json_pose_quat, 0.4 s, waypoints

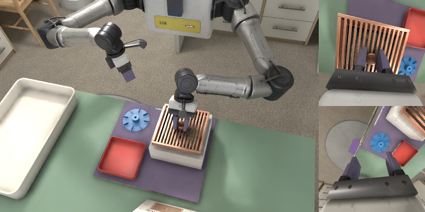R 423 -111 230, 2 22 -97, 76 64 16, 66. L 556 135 144, 50 1 -86, 2 -100 0, 27. Base. Camera 1107 296 1062, -54 -23 -81, -29 95 -8
{"right": {"position": [0.423, -0.111, 0.230], "rotation": [0.039, -0.414, -0.903, -0.105], "gripper": 0.066}, "left": {"position": [0.556, 0.135, 0.144], "rotation": [0.002, -0.966, -0.008, -0.260], "gripper": 0.027}, "base": [0.000, 0.000, 0.000]}

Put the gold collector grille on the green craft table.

{"right": {"position": [0.423, -0.112, 0.230]}, "left": {"position": [0.559, 0.142, 0.166], "gripper": 0.000}}
